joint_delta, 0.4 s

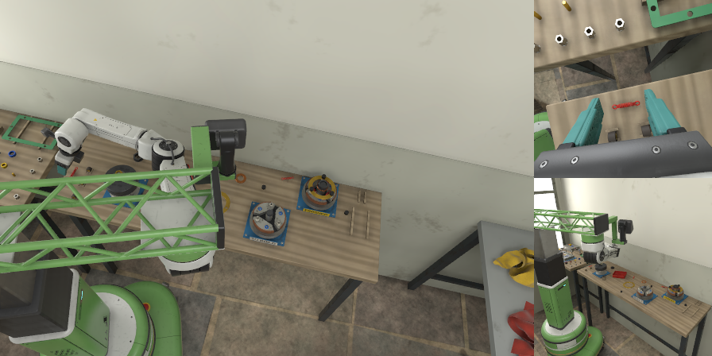R joints -92 72 -82 59 -107 65 -7, -100 521 58, -35 15 -92, 38 92 0, 61. Torso joints 418. Base. Camera 374 -378 1313, 16 52 -84, 98 -15 10

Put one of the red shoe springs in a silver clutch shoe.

R498483494485494481490500 B500500500
